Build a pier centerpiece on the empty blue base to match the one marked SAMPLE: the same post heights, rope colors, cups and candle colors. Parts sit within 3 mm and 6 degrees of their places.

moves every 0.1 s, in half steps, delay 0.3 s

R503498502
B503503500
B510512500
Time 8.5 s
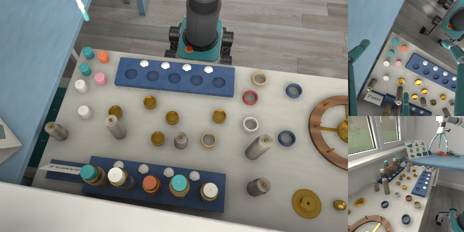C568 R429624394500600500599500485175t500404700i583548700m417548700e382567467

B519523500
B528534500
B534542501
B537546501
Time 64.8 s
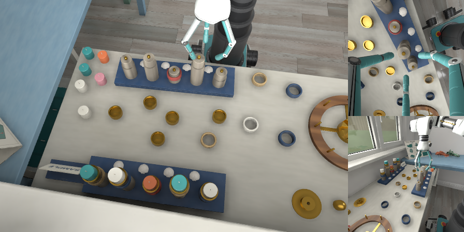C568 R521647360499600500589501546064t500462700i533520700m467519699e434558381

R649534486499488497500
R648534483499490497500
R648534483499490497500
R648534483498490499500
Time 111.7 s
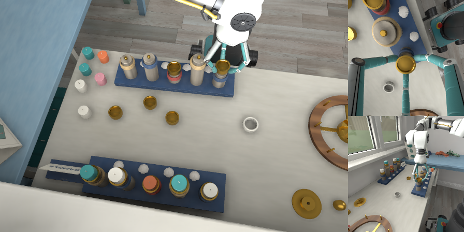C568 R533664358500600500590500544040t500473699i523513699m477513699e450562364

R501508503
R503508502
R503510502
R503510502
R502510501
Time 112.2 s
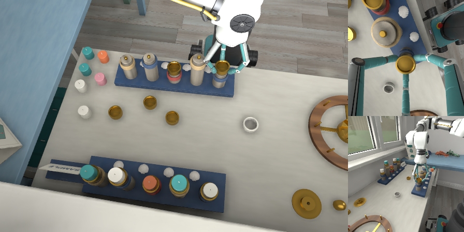C568 R532665358500600500590500544040t500473699i523513699m477513699e450563364

hold
R502504501
hold
hold
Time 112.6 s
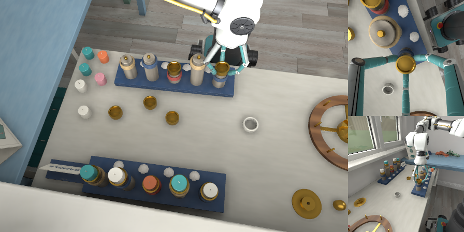C568 R533667358500600500590500544040t500473699i523513699m477513699e450564363

hold
Rt500505499i492496498m508495498
R502498501500498500500t500499500i500500501m500500501
Ri501500500m499500500
R502498501500500500500t500498500i501500500m499501500
Rt500498500i502501499m499501499
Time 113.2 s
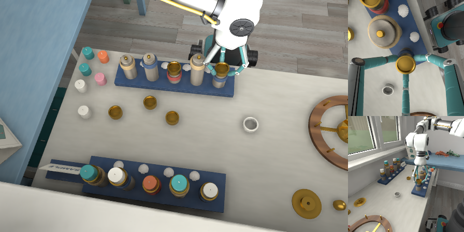C568 R533668358500600500590500544041t500473699i523513699m477513699e450564363

R502494501t500497500i502501500m498501500
R502484501t500494500i506504500m494504500
R502466501i506503500
R497434498500502500500t500496501e487464525
R490406494i502501500
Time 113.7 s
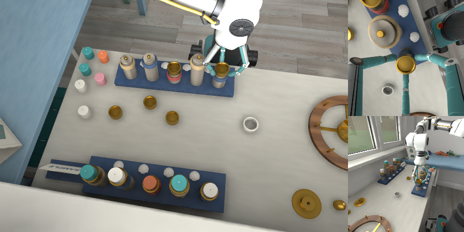C568 R532668358500600500589500545048t500469699i526515699m474515700e450564363

R472396480500504500500
R455406466
R429438445500504500500
R410472428
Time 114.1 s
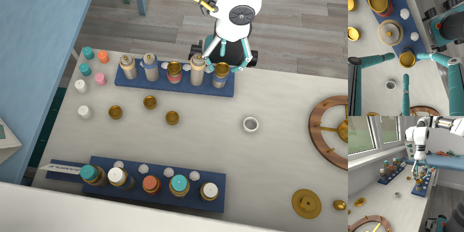C568 R531657357500600500590500544059t500464700i531518699m469518700e448559366

R397508420499504502500
R392536417e444538550
R395558419499504502500e458540540
R399572424e463548531
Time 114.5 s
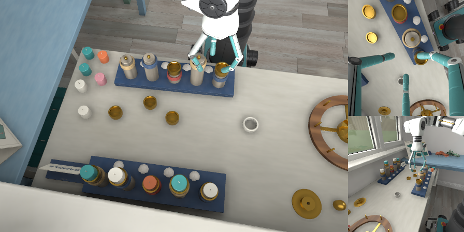C568 R520648348501600500591500542059t500464700i531518699m469518700e439557376

R409590430499504502500e476554515
R422604440e480556509
R439618454499504502500e489558498
R458620469e496556491
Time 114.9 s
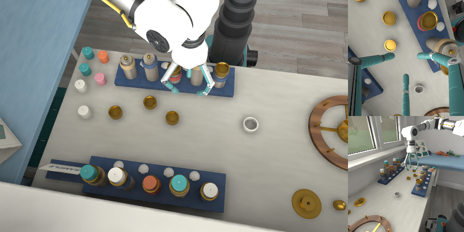C568 R503657335500600500591500540059t500464700i531518699m469518700e431563382

R477602483e500546488
R491572492497502501500
R498538499
hold
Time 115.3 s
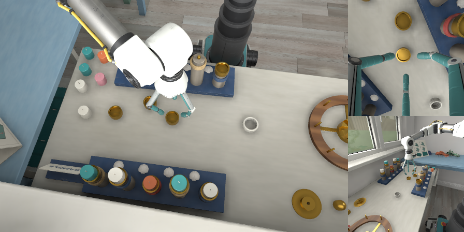C568 R493676327500600501592500539059t500464700i531518699m469518700e430572382

R502504501
hold
hold
hold
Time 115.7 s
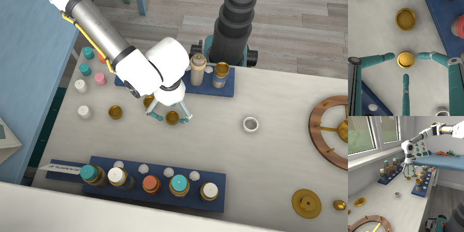C568 R492683326500600500592500538059t500464700i531518699m469518700e430576381

R502516501
R502534501502500501500t500503500i498499500m502498500
R502540501t500505500i496498500m504497500
R503534502t500507500i494497501m506496500
R503518502500498500500i496498500
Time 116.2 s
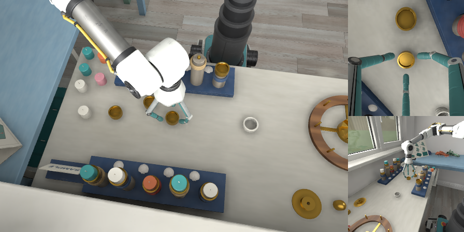C568 R492685326500600499593500538059t500464700i531518699m469518700e430577381

Rt500505500i496498500m505498500
Rt500501500i499499500m501500500
Rt500505498i493496498m507496498
R502498501500502500500t500510497i487493496m512493496
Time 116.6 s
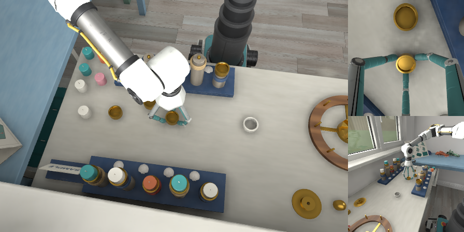C568 R492690326500600500592500538045t500471700i526515699m475514700e431580379

R502494501t500513497i484491495m516491495
R502482501t500511497
R503464502
R506428506m515491496
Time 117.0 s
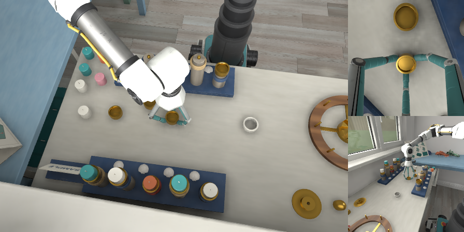C568 R492690326500600500592500538041t500474699i524514699m477513699e431580379

R510396514t500510498e486456526
R517370525e484444532
R526362541e485440535
R538368560e488444533
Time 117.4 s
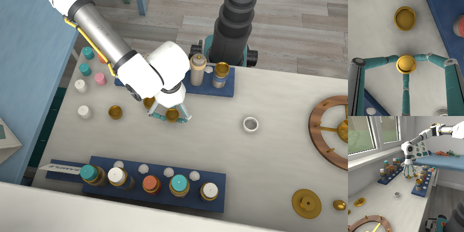C568 R492684327500600500593500538040t500474698i524514699m477514699e431578380

R549378576e489448531
R559394593e495454526
R566408604e500458519
R571424612e504460512
